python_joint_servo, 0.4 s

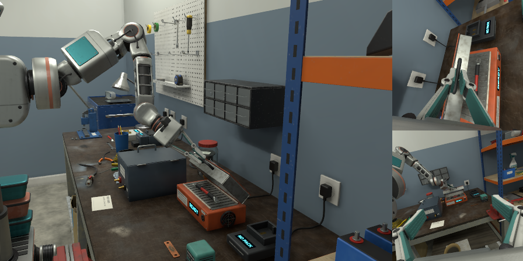R joints 17 19 -5 138 -115 86 -48, 393 -50 392, 14 99 -7, 99 -15 -2, 144. L joints -1 123 -49 124 20 -52 -88, 413 746 212, 57 58 -57, 0 -70 -71, 10. Torso joints 346. Camera 1441 261 572, -89 41 -22, 42 91 0
right.servo_j([0.289, 0.338, -0.095, 2.409, -2.010, 1.495, -0.841])
right.gripper.move(0.144)
left.servo_j([-0.024, 2.154, -0.855, 2.164, 0.344, -0.906, -1.528])
left.gripper.move(0.010)
torso.move(0.346)

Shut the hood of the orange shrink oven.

right.servo_j([0.288, 0.337, -0.096, 2.408, -2.010, 1.494, -0.843])
left.servo_j([-0.175, 1.893, -0.663, 2.220, 0.509, -1.327, -1.569])
left.gripper.move(0.008)
